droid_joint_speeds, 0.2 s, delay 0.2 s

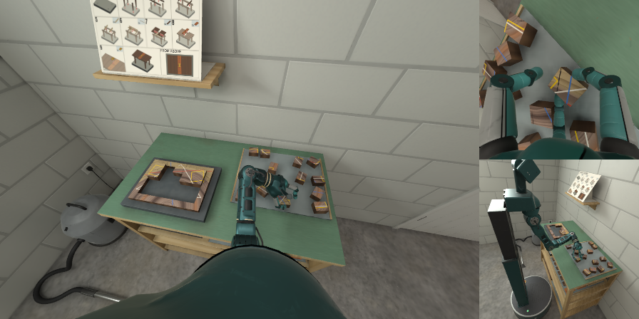R joints -8 19 89 -74 -96 -115, 488 -127 53, -3 -56 -83, -22 81 -54, 54, tips 0 -39 153, 29 17 152, -29 17 152. Torso joints 689. Base. Camera 107 16 731, 64 13 -76, 20 -98 0

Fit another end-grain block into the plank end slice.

[-0.06, 0.12, 0.26, -0.03, -0.09, -0.11, 0.74, 0.000, 0.000, 0.000, 0.000, 0.000, 0.000, 0.000, 0.000, 0.000, 0.000, 0.000, 0.000, 0.00]
